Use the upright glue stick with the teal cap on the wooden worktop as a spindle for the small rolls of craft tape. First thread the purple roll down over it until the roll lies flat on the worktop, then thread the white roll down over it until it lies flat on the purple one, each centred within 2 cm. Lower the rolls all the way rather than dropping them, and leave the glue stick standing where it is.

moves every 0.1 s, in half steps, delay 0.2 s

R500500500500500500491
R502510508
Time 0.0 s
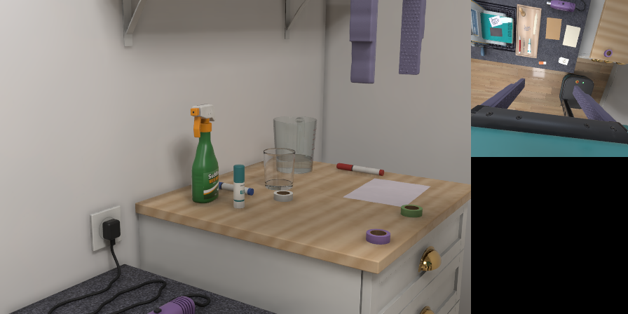C513 R545517430500600500559500581128e567458436

R505526522500500500483
R509548541
R514568556500500500474
R518578566
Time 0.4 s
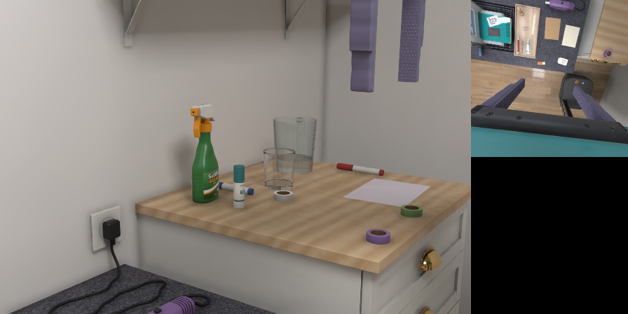C513 R546521433500600500559500581127e567460438

R517582570502500501492
R517582570
R517582570502500501491
R517582570
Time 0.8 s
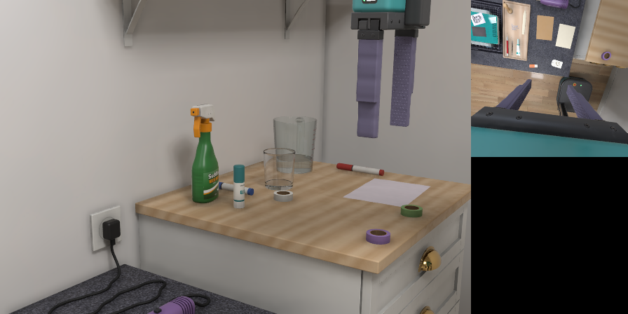C513 R549538447500600500559500581094e572474449

R517582570502500501491
R517582570
R518578573502500501492
R519572578
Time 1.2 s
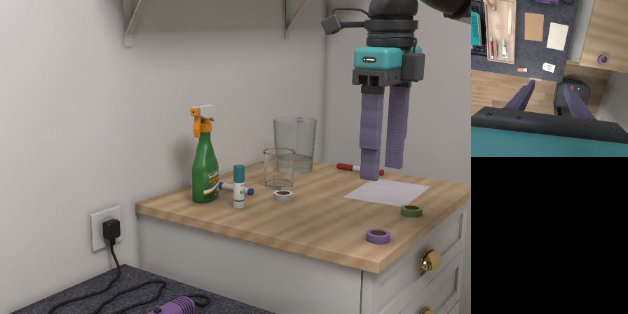C513 R553556462499600501559500581076e577490462

R522566585
R523556590
R523542598502500501500
R525530602
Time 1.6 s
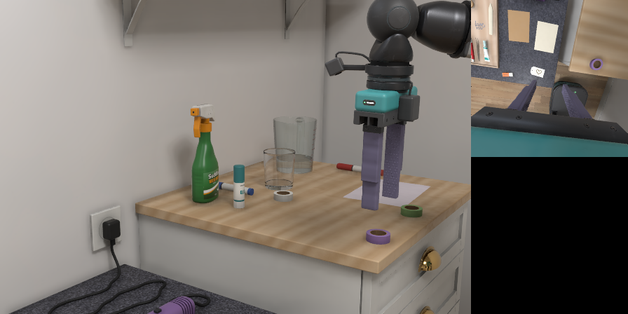C513 R557571479499600501559500581068e582504476

R526522604502500501497
R526520604502500501497
R524524603
R524534596
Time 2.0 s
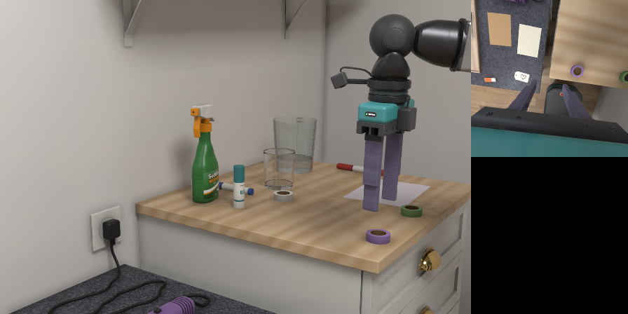C513 R562578501498600501559501581068e588510494

R521548587
R515552562
R507546533502500501500
R502530511
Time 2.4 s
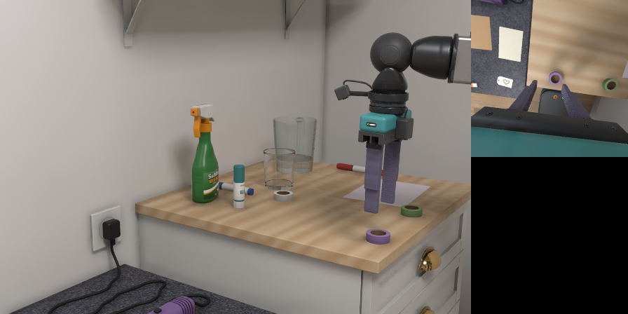C513 R567586520498600501559501581065e592516510

R501516503
hold
hold
hold
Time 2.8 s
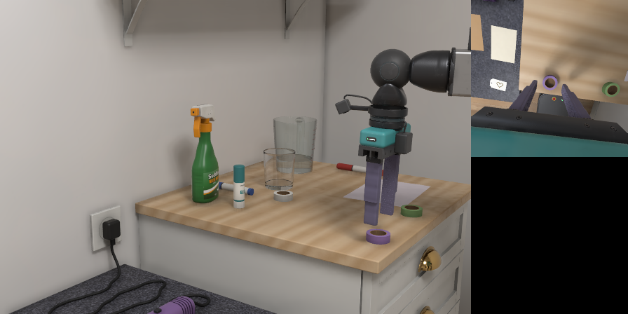C513 R568592523497600501559500581065e593522514

R500514500
R502528501
R502536501
R502536501
R499530502
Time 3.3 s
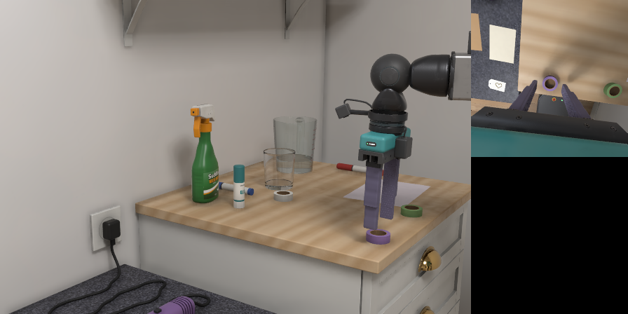C513 R568595523497600502559500581065e593524514

R499522502
R500512500
hold
hold
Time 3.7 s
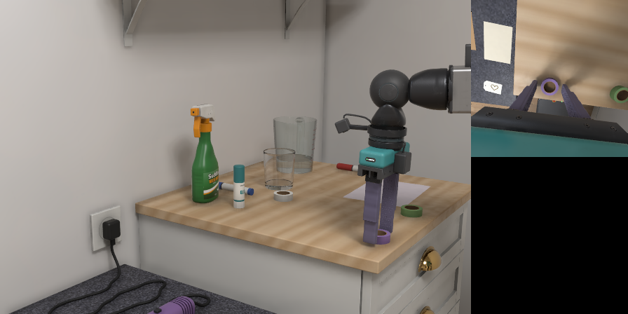C513 R568601523497600502559500581065e593530514

R500498500502500501473
hold
hold
hold
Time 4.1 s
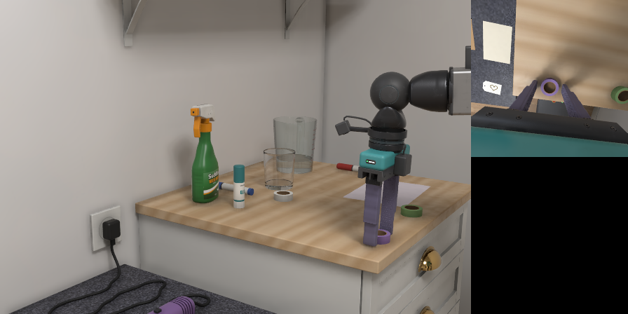C513 R568602523497600502559500581065e594530514

hold
hold
hold
R500500500498500499492
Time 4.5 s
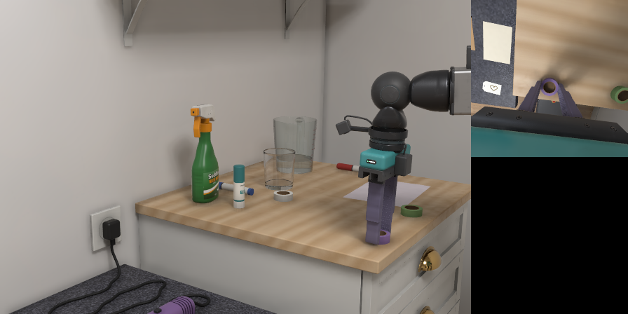C513 R568602523497600502559500581045e594530513

hold
hold
R500478500
R499452502
R494422506
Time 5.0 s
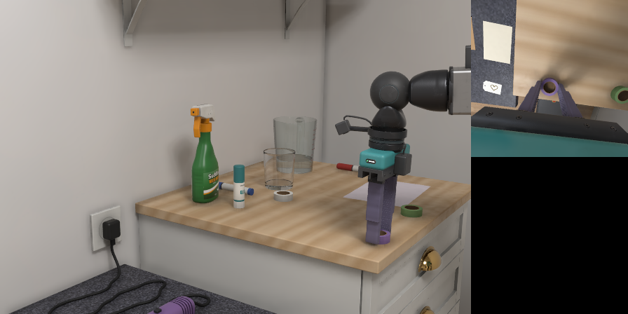C513 R568602523497600502559500581044e594530514

R486404510
R468402525
R449414539
R431440556
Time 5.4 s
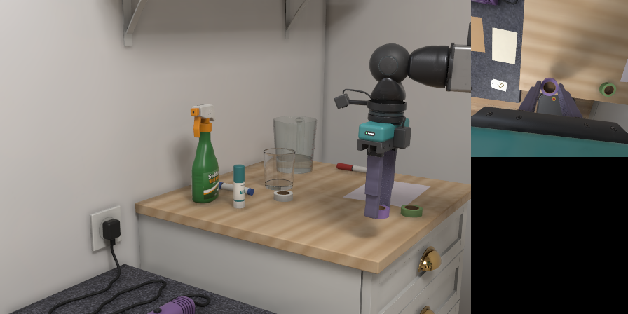C513 R567586524497600502559500581044e592518515

R419464564
R411484569
R410496571502500501500
R410500571
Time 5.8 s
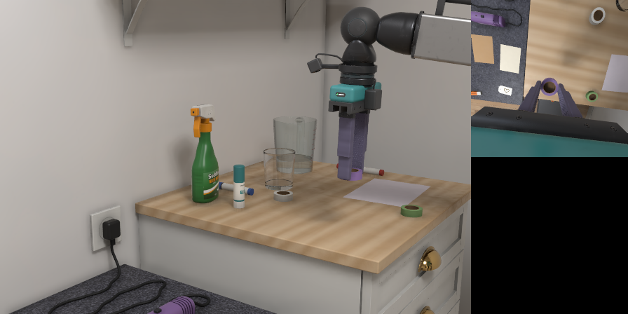C513 R553573535498600501559500581044e578506525

R412500572
R412500572
R411500569
R411500569
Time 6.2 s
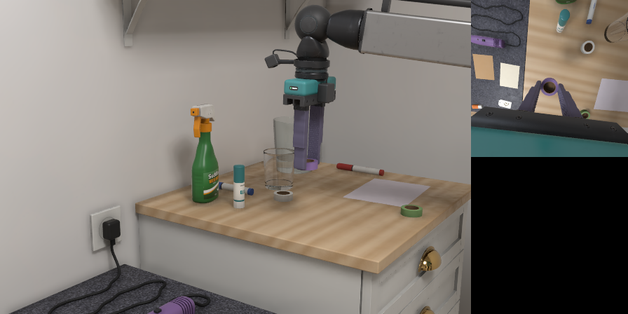C513 R534572550498600502559500581044e558505539

R413500570
R414500568
R419500564
R438504548
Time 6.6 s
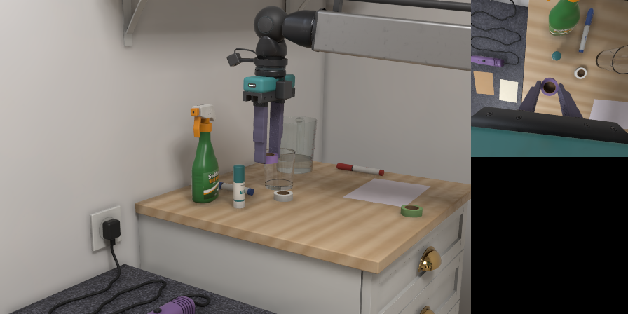C513 R515572565498600502559500581044e539505553

R461508532
R481508514
R495508504
hold
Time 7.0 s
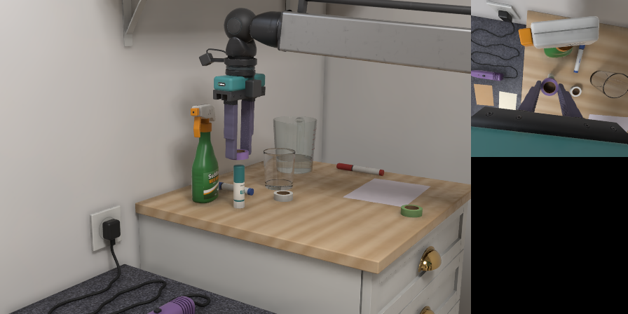C513 R501573576498600502559500581044e525505563

R500502500
hold
R500500500
hold
hold
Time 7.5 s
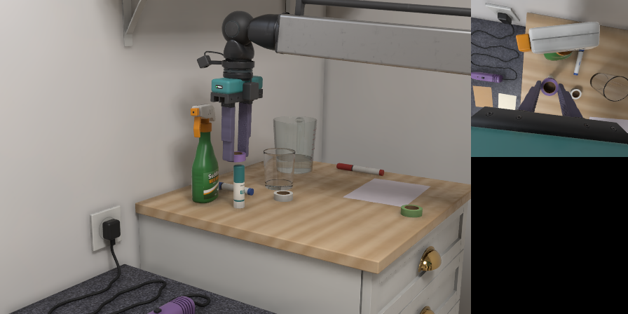C513 R501574576497600502559500581044e525506564

R509500501
R513500501
R511500502
hold
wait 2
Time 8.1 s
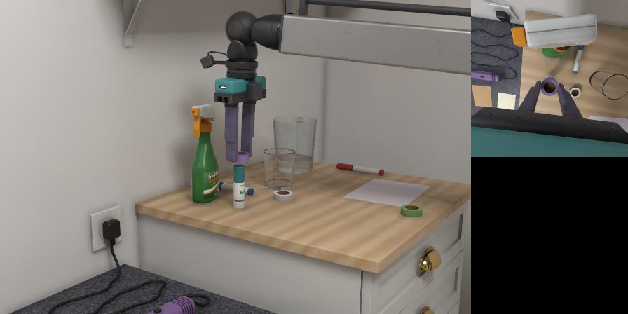C513 R502574577497600502559500581044e527507564

hold
R500508500
R500516500
R500520500
R500522500
R500536500
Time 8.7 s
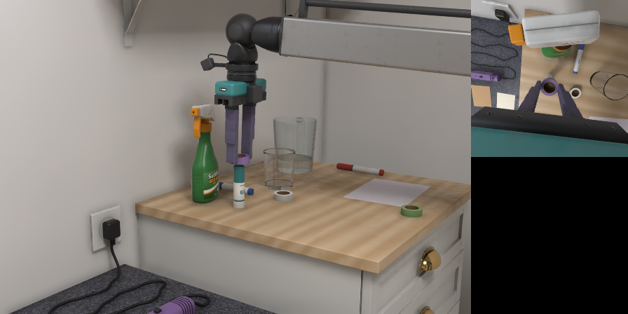C513 R502576577497600502559500581044e527508564

R500550500
R500562500
R500566500
R500566500
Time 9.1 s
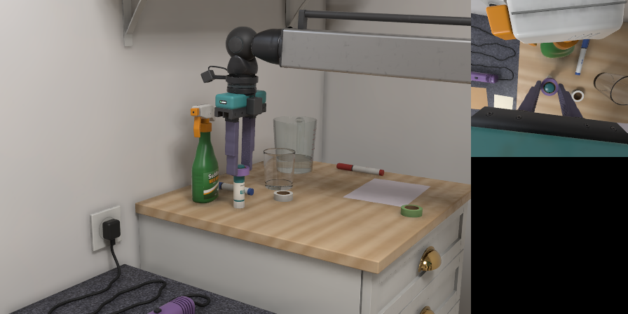C513 R503584577497600502559500581044e527515564

R500560500
R500546500
R500530500500500500522
R500514500
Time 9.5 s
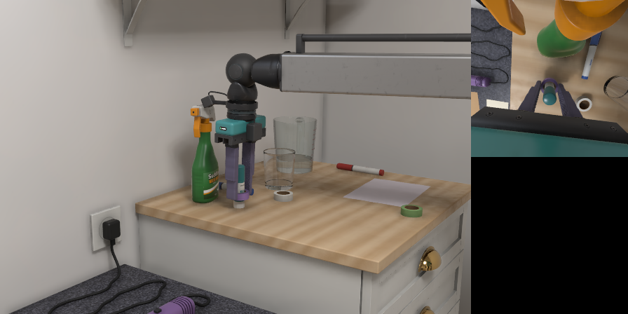C513 R502598577497600502559500581044e527527564

hold
hold
hold
hold
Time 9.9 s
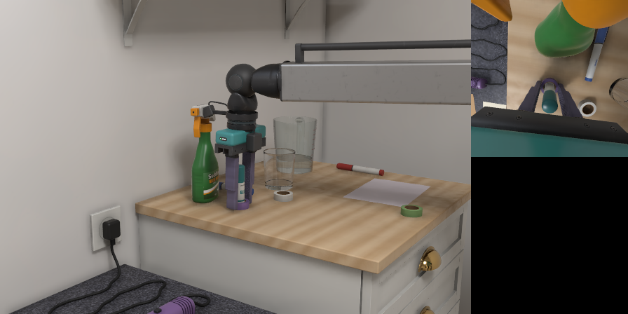C513 R502602577497600502559500581052e527531564

hold
hold
R500482500
R500458500
R500432500
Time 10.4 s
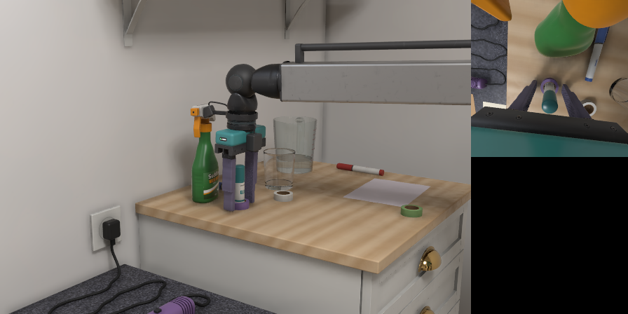C513 R502602577497600502559500581066e527531564

R500414500
R502404501
R508404505
R532422520
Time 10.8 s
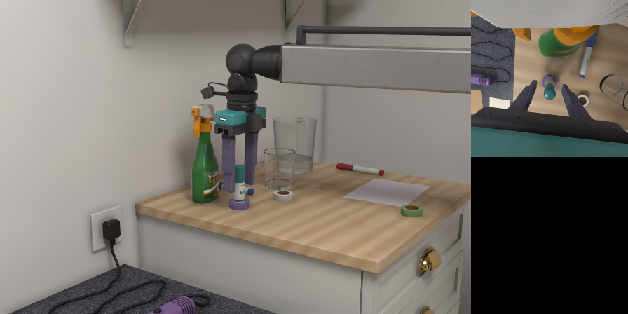C513 R502589577497600502559500581066e527519564

R558448535498500499500
R575478546
R580504549
R575530546
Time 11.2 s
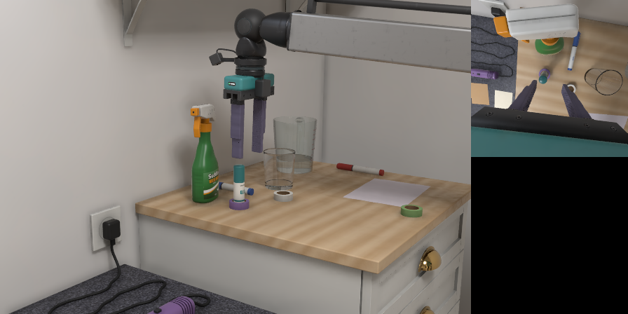C513 R509572581497600502559500581066e533504568

R567550540
R547570527
R524578515499500497500
R508564505
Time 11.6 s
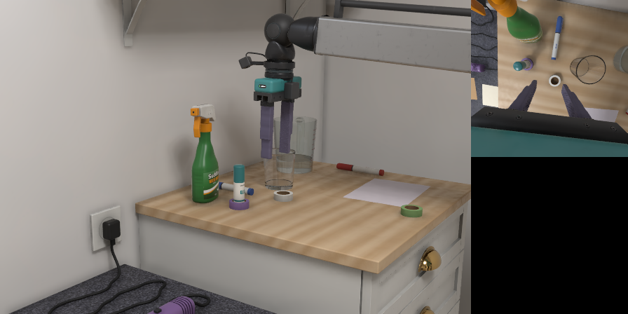C513 R525577590497600501559501581066e548509576

R501542503
R500522500
R500510500
hold
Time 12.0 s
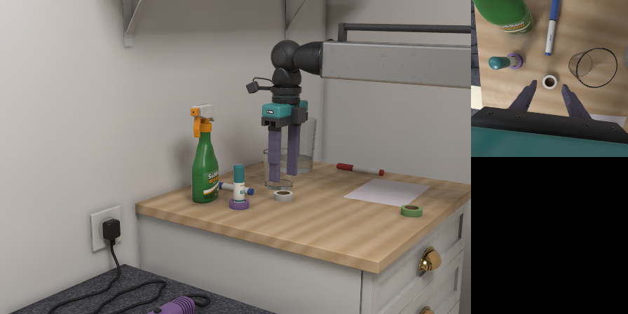C513 R528591592498600501559500581066e550521578

hold
hold
R500512500
R500526500
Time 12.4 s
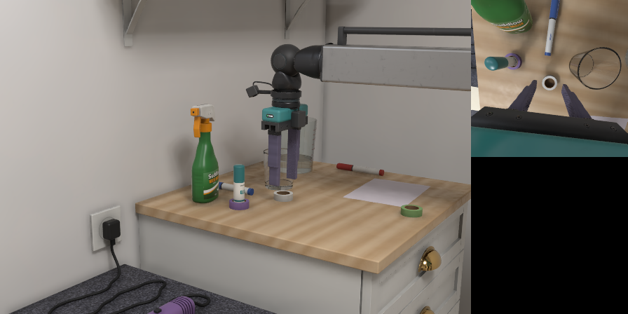C513 R528592592498600501559500581066e550522578

R500536500
R500538500
R500530500
R502522501
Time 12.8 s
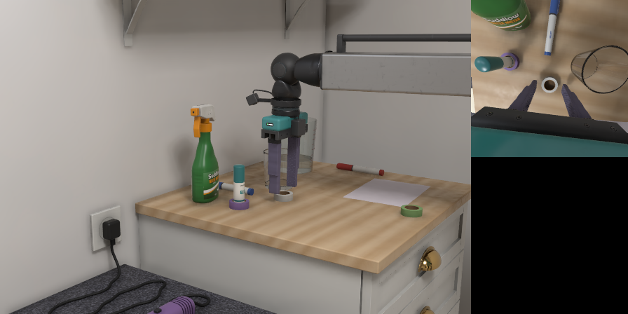C513 R528598592499600501559500581066e550526578

R502512501
R500504500
hold
R500500500500500500472
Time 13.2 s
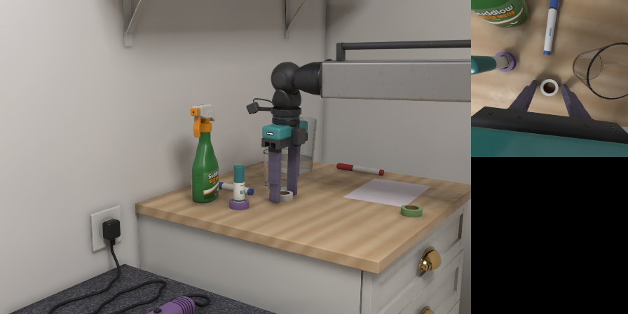C513 R528602592499600501559500581066e550531578

R500500500
hold
hold
hold
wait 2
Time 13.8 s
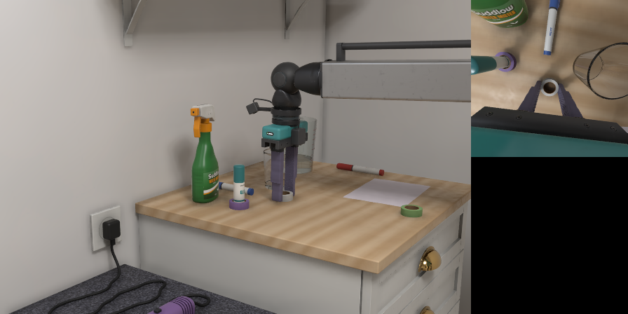C513 R528602592499600501559500581044e550531578

R500498500500500500492
hold
R500500500
hold
R500488500
R500464500
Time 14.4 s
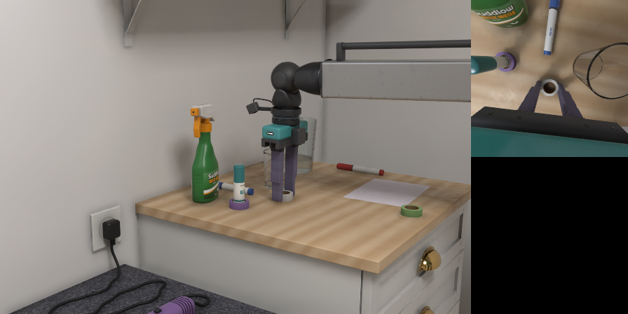C513 R528602592499600501559500581044e550531578

R500436500
R501410498
R497394498
R488390492
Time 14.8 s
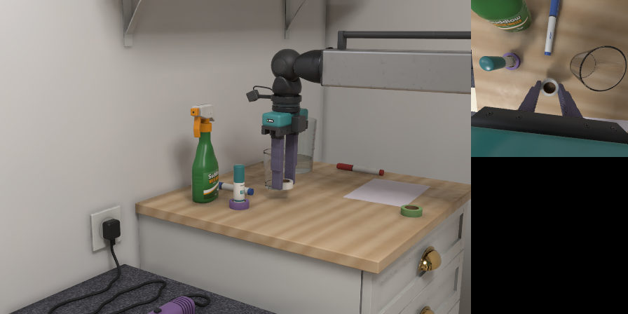C513 R528592592498600501559500581044e550524578

R465416480
R431460459
R408492446
R403502443
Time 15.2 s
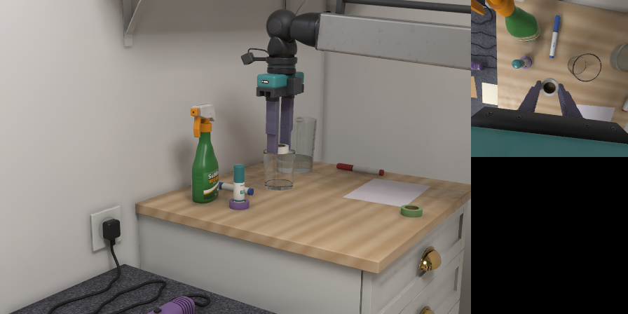C513 R521572588498600501559500581044e543505574

R419504453
R443508466
R469510482
R488508492
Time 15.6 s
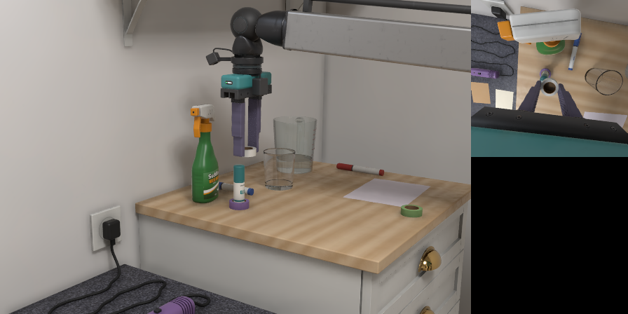C513 R505573578499600501559500581044e529505567

R498506499
hold
R500502500
hold
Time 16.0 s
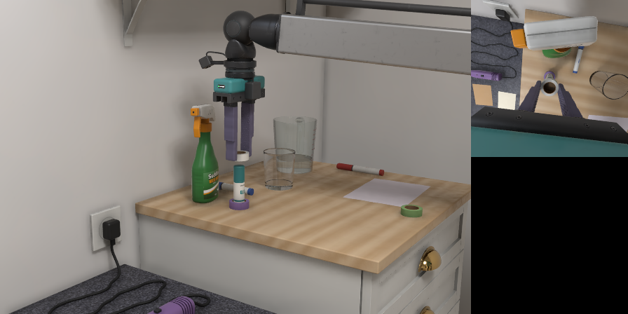C513 R502574577499600501559500581044e525506565

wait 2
R502508501
R502516501
R502518501
R500520500
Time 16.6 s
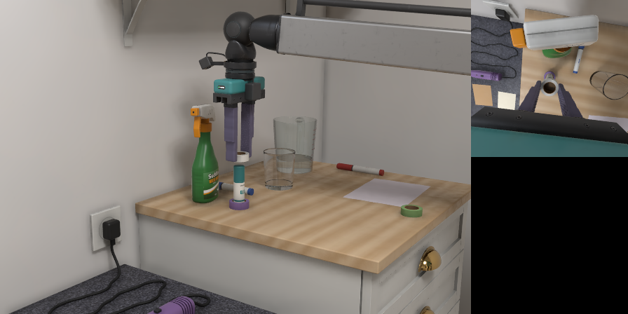C513 R502575577499600501559500581044e526507565

R500528500
R500538500
R500550500
R500558500
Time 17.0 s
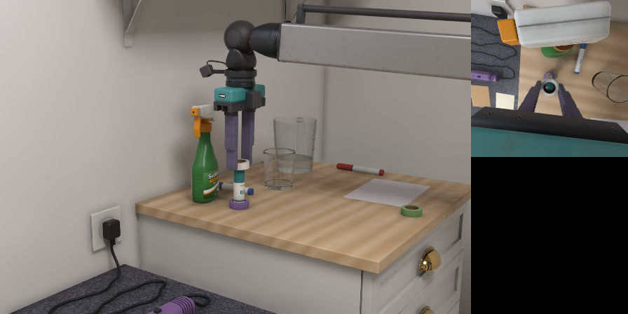C513 R502580577499600501559500581044e526511565

R500560500
R500556500
R500540500
R500526500500500500522
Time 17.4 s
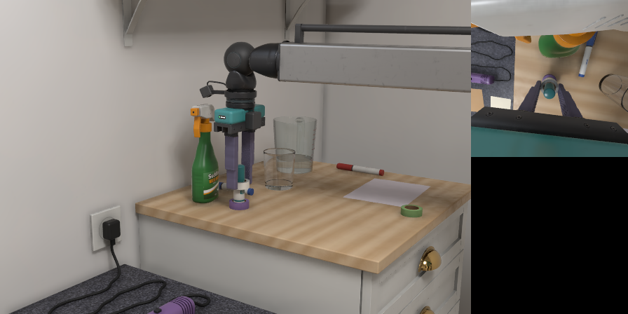C513 R502592577499600501559500581044e526522565

R500512500
hold
hold
hold
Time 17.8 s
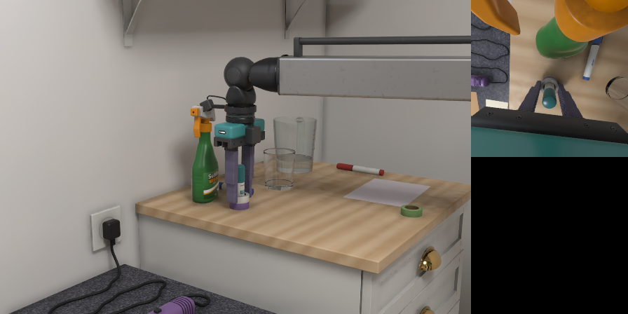C513 R502598577499600501559500581044e526528565

hold
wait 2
R500482500
R500464500
R500440500
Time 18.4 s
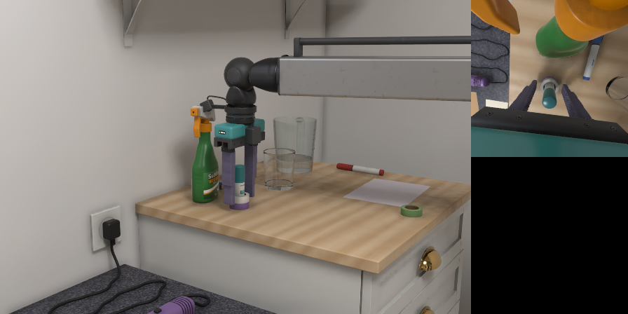C513 R502598577499600501559500581066e526528565

R500424500
R500414500
R500410500
R500412500
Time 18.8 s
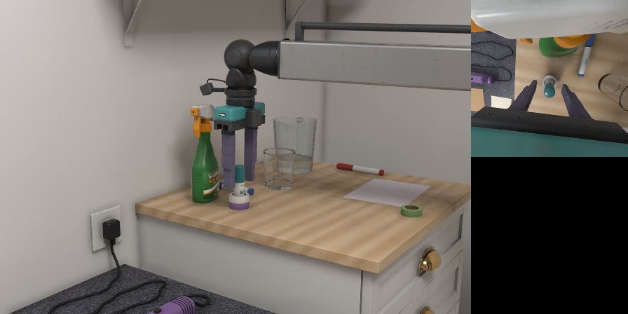C513 R502587577499600501559500581066e526517565

R500422500
R500442500
R500462500
R500484500
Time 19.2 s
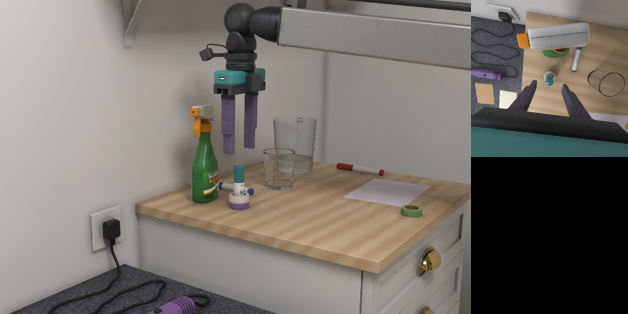C513 R503568577499600501559500581066e526501565

R500496500
hold
hold
hold
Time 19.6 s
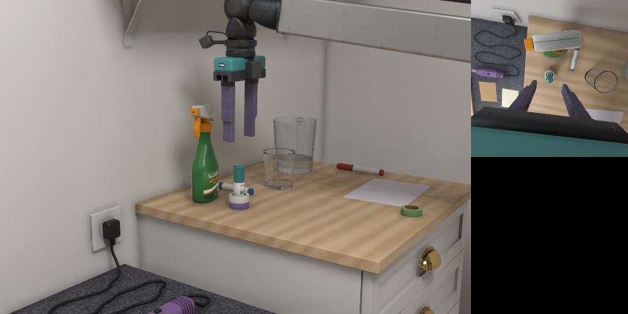C513 R503563577499600501559500581066e526497565

hold
hold
hold
hold
